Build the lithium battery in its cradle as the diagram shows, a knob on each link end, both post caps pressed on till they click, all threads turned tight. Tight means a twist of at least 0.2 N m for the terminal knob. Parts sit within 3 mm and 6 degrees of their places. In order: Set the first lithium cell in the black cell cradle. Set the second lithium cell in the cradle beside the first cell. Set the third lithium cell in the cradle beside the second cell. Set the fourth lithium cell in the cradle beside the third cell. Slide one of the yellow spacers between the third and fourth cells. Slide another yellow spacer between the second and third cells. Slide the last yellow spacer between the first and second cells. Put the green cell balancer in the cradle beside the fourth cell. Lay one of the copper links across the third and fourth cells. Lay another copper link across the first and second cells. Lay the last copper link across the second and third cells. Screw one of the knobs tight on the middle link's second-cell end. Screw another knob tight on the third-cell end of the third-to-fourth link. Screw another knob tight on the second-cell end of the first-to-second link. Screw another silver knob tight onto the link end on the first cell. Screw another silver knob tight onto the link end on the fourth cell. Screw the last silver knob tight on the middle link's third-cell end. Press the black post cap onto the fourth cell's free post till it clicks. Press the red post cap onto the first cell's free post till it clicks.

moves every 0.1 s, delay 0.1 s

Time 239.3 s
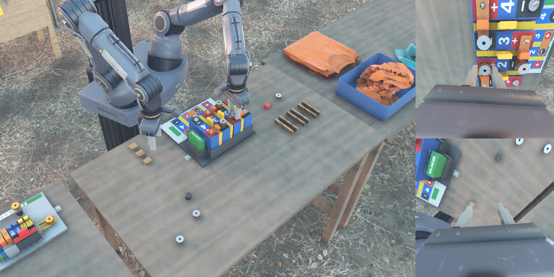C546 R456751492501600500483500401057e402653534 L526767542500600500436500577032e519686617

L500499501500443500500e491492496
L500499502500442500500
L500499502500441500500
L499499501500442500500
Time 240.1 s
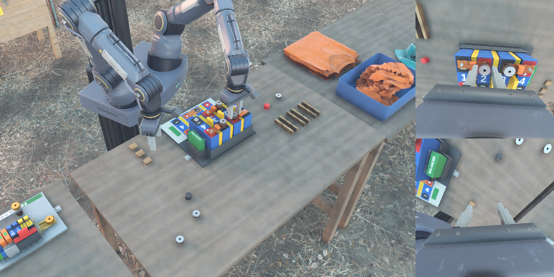C546 R456751492501600500483500401057e402653534 L525767542500600500430500428032e510678613

L499499501499442500500
L499499502499442500500
L500499502500442500500
L500499502500443500500
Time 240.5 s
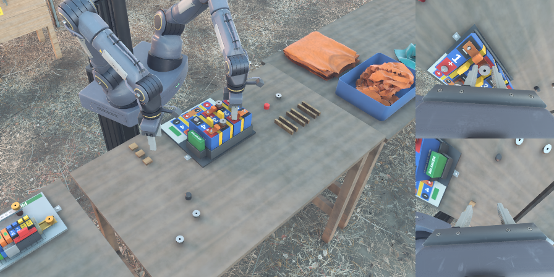C546 R456751492501600500483500401057e402653534 L525767542500600500507500400032e504675610

L500499501500442500500e488496493
L500499501500444499500
L499500501500453499500
L499499501499465500500
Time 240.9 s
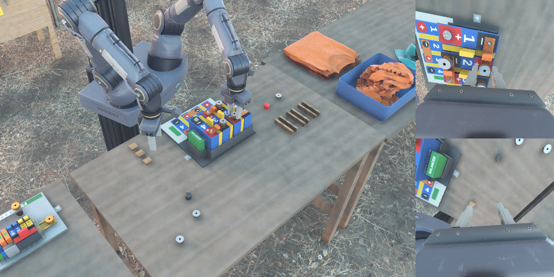C546 R456751492501600500483500401057e402653534 L526767542500600501577500436032e499673607

L500499502499481500500
hold
hold
L499499501500501500468
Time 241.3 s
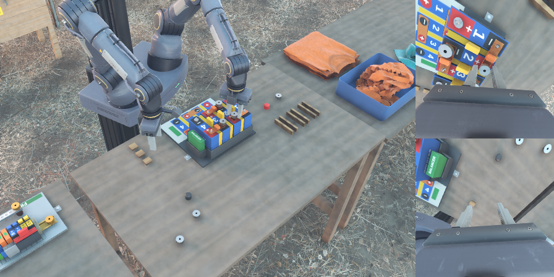C546 R456751492501600500483500401057e402653534 L526767542500600500590500456032e496672606

hold
L499500501500500500500
L500500502
hold
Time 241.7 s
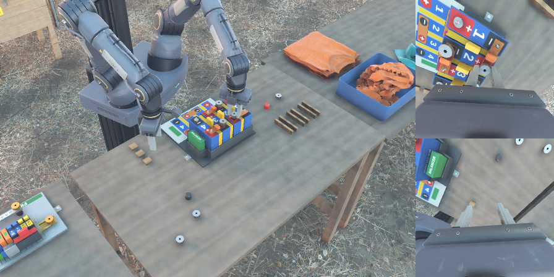C546 R456751492501600500483500401057e402653534 L525767542500600500590500456026e496672606

hold
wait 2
L500499502500523500500
L500499502500547500500
L500499502500558500500
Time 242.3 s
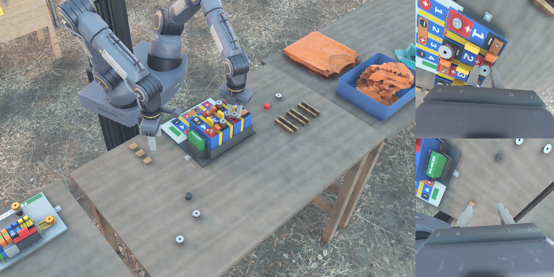C546 R455751492501600500483500401057e402653534 L525767542500600500584500446026e497672606

L500499502500558500500
L500499501500557500500e517508508
L500499501501558500500
L500499501501558500500
